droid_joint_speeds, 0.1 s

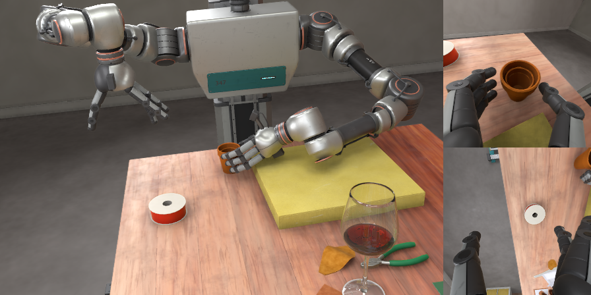R joints 125 48 -115 78 -68 97 116, 574 -345 248, 0 0 -100, 0 100 0, 126, tips 0 -76 145, 23 103 129, 0 74 147, -23 103 129. L joints 65 30 -84 96 -55 48 -161, 440 -78 54, -31 -84 -45, -94 34 0, 74, tips 0 48 146, 23 -44 147, 0 -44 147, -23 -44 147. Torso joints 689. Camera 1636 -146 687, -89 2 -45, 7 99 -8

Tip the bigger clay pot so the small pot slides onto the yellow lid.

[0.00, 0.00, 0.00, 0.01, 0.00, 0.00, 0.01, 0.00, 0.000, 0.000, 0.000, 0.000, 0.000, 0.000, 0.000, 0.000, 0.000, 0.000, 0.000, 0.000, -0.03, -0.05, -0.02, -0.01, -0.04, -0.05, 0.02, 0.47, 0.000, 0.000, 0.000, 0.000, 0.014, 0.000, 0.000, 0.014, 0.000, 0.000, 0.014, 0.000, 0.000]
